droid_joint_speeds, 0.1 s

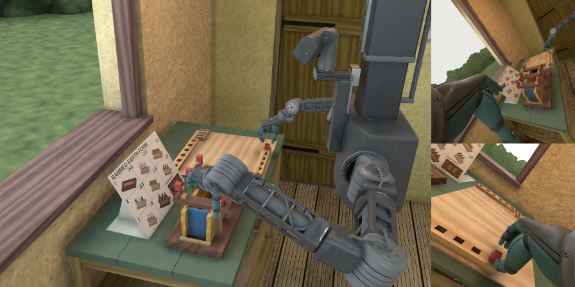R joints 108 126 -121 100 88 -37 -18, 304 -685 101, 5 -1 -100, 98 -18 5, 33, tips 15 23 124, 24 71 125, 7 71 125, -10 40 66. L joints 97 85 -75 107 128 -68 -37, 470 328 433, 13 -23 -96, -48 84 -26, 96, tips 15 12 123, 21 -106 124, 4 -106 125, -13 -107 122. Torso joints 398. Base. Camera 339 1294 1104, 10 -88 -46, -99 -12 0

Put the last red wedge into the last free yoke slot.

[0.05, -0.04, -0.13, -0.07, 0.05, 0.09, -0.10, 0.65, 0.000, 0.000, 0.000, 0.000, 0.000, 0.000, 0.000, 0.000, 0.000, 0.000, 0.000, 0.000, 0.00, 0.00, 0.00, 0.00, 0.00, 0.00, 0.00, 0.00, 0.000, 0.000, 0.000, 0.000, 0.000, 0.000, 0.000, 0.000, 0.000, 0.000, 0.000, 0.000, -0.001, 0.000, 0.000, 0.00]
